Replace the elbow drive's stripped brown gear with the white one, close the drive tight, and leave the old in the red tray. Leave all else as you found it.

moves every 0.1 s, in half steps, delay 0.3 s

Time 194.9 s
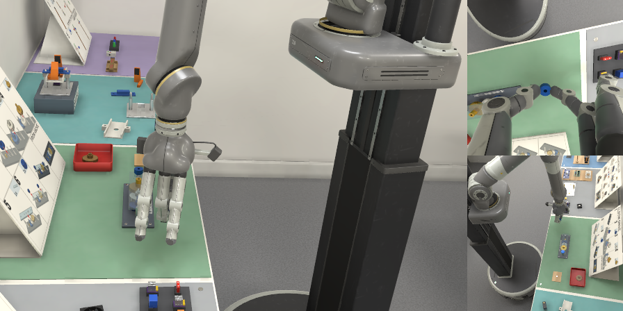C525 R479658519500600500500500400016t500480675i530603674m500519677r470600674e496493536

R479500531500404500500
R479500531500402500500r500496501
R479500531500402500500
R479500531500404500500
R479502531500406500500
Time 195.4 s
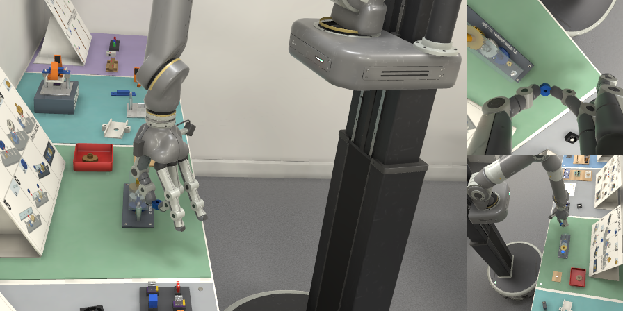C525 R473658527500600500582500443016t500480675i530603674m500519677r470599674e489494551

R479504531498408500500
R479504529498410500500
R481506527500416500500e486522562
R483510525500422500500
R485514518500440500500
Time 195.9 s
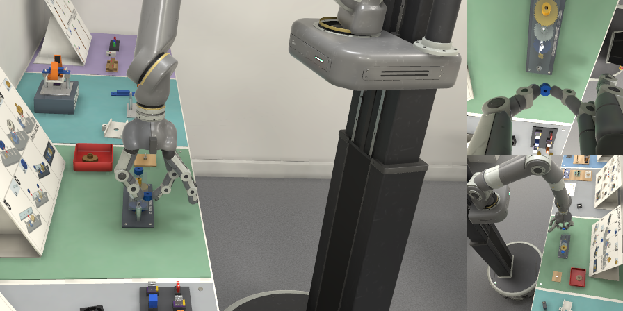C525 R467659536500600500595500532016t500480675i530603674m500519677r470595676e483498569

R492518512500462500500
R496514504500480502500
hold
hold
R500500500
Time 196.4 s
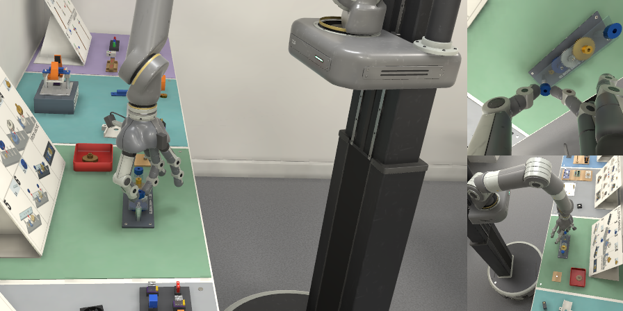C525 R463662541500600500556500583016t500480675i530603674m500519677r470595676e480504581

R500502498
R500504496
R500504496
hold
R500502500
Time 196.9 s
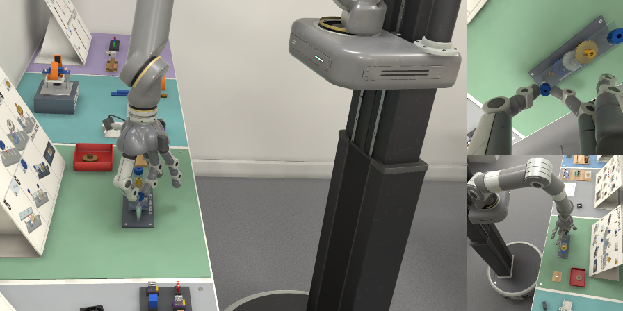C525 R463663541500600500554500584016t500480675i530603674m500519677r470595676e479504580

R500504500500498498500
R500506500
R500504502500500500500
R500504500
R500504500
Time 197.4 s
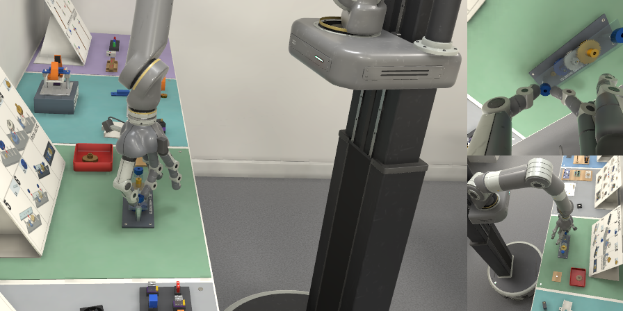C525 R462664541500600500553500585016t500480675i530603674m500519677r470595676e479506580

R500504500500504500500
R500502500500524500500
R500502500500548500500
R500502500500574500500e505488464
R498500500500594500500
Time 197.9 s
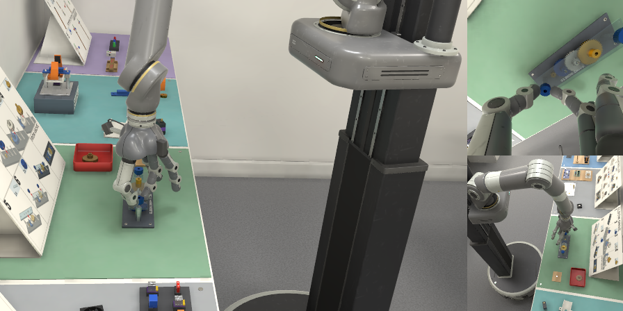C525 R463665541500600500554500584016t500479675i530603674m500519677r470595676e479506579

R498500500500604500500
R498502500500608502500
R498502500500608502500
R498500500500608500500
R498500502500608500500
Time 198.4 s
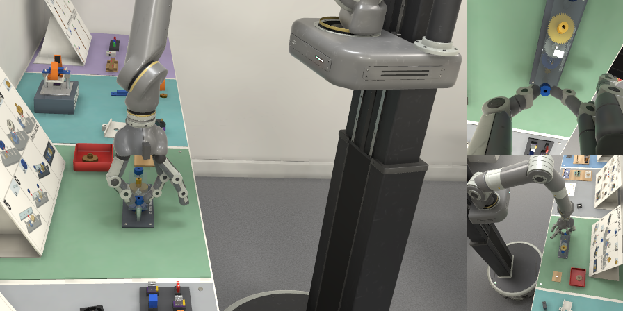C525 R462665541501600500597499524016t500479675i530603674m500518677r470595676e480504572

R498500502500608500500
R500500502500608500500
R500502502500608500500
R500502502500608500500
R500500502502608500500
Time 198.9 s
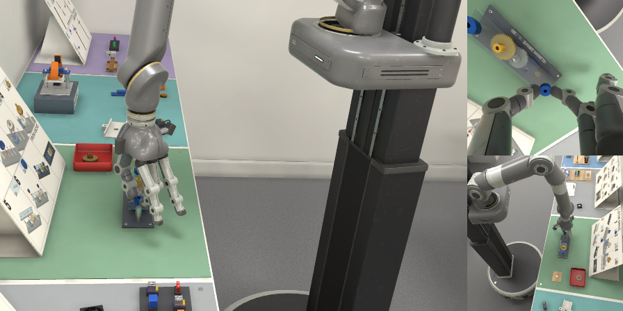C525 R462665541500600500569500427016t500480675i530603674m500519677r470595676e482501561

R500500502502608500500
R500500502500606500500
R500500502500606500500
R500500502500608500500
R500500500500608500500
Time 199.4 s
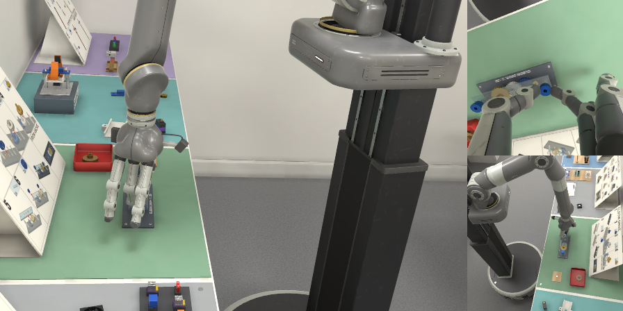C525 R462665541500600500470500405016t500480675i530603674m500519677r470595676e485500553

R500500500500608500500
R500500500500606500500
R502500500500606500500
R502500500500606500500
R500500500500604500500
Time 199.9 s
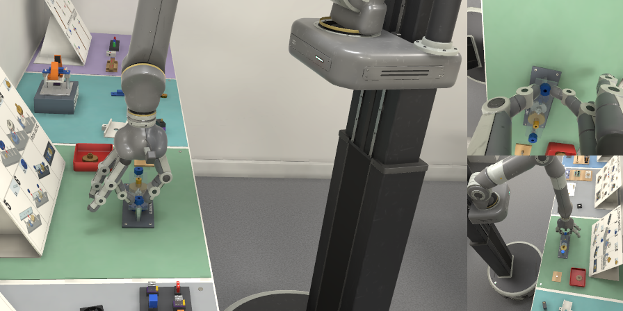C525 R462665541500600500402500480016t500479675i530603674m500518677r470595676e487500547

R500500500500586500500
R500500500500562500500e509504476
R500500500500534500500
hold
hold
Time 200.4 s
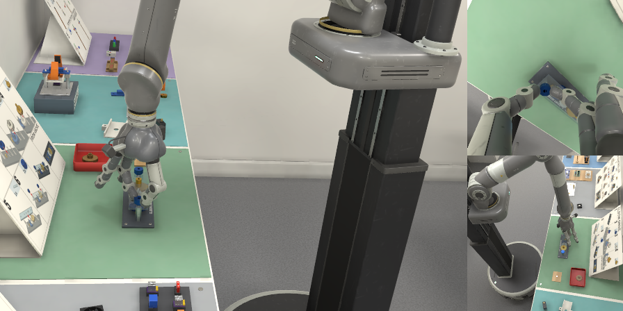C525 R463665541500600500429500570016t500479675i530603674m500518677r470595676e489501540

Rt500508497i500505497m500487495
R500500500500500500500t500503499i500502499m500495498
Rt500499500i500499500m500501500
Rt500498500i500498501m500502500
Rt500497500m500503500
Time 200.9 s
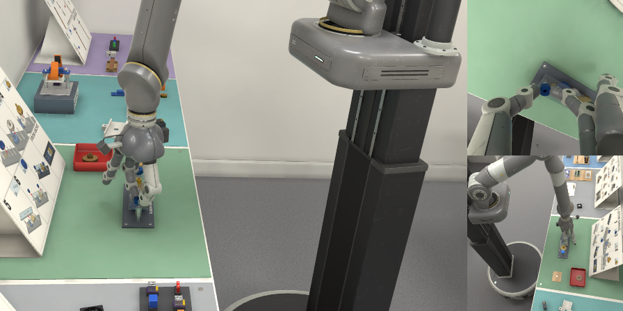C525 R463665541500600500440500580016t500479675i530603673m500518677r470595676e490501538

Rt500497500i500497502m500503500
Ri500501500r500504498
Rt500498500i500510493r500513494
Rm500502500r500516491
Rt500499500i500516489r500520488
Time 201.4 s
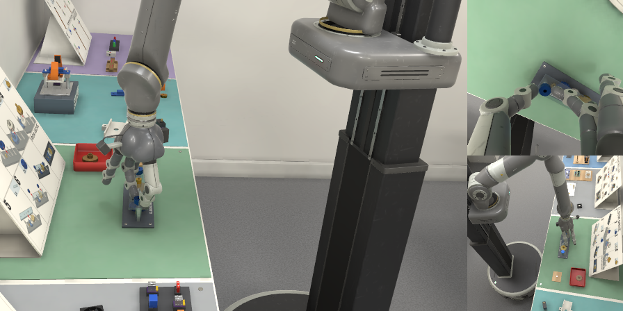C525 R462665541500600500440500580023t500476676i530602674m500522677r470595676e490501538

R500498500500498500500t500499500m500501501r500517488
R500496500500478500500
R498496500500454500500i500505496r500507494
R498498502500428500500i500505496
R500498500500406500500i500505496r500503498
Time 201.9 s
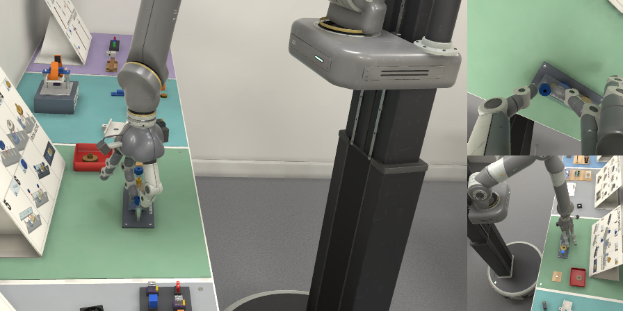C525 R462665541500600500438500578027t500474676i530615665m500524678r470619662e490501538

R500498500500396500500
R500500500500394500500i500505495
R500500500500394498500i500504496
R500500500500396498500i500504496
R500500500500396500500
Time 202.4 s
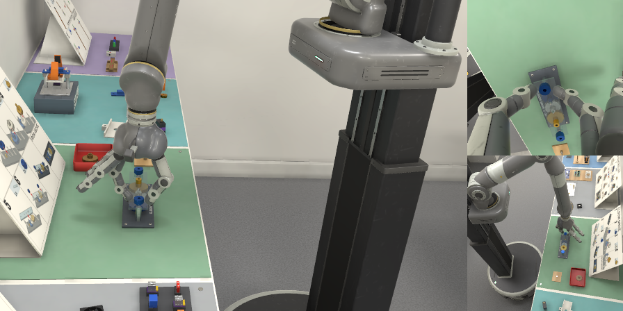C525 R462664541499600500400499507027t500474676i530621661m500524678r470625657e488500544

R500500500500396500500
R500500500500394500500
R500500500500394500500
R502500500500396500500
R502500500500396500500
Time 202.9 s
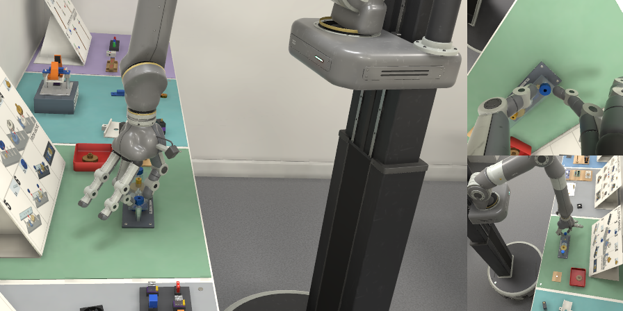C525 R462665541500600500443500418027t500474676i530621661m500524678r470625657e486500550

R500500500500396500500
R498500502500394500500i500505496
R500500502500394500500
R500500500500396500500
R500500500500396500500i500501499
